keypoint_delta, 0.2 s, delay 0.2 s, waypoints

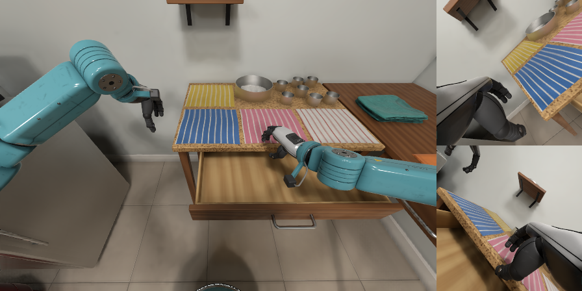R 171 380 351, -17 87 46, -28 -49 83, 43, tips 15 18 125, 21 76 126, 4 76 125. L -200 304 395, 0 100 -1, 1 -1 -100, 63, tips 15 -8 124, 21 -87 125, 4 -86 125. Base. Head 0 47. Camera 1203, 0 73 68, 100 0 0

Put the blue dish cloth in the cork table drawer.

R450482564516509462524523482t500499499i500501500m500501500 L520520539499501514501499490t500494500i500506500m500504500 B500500500 E500501
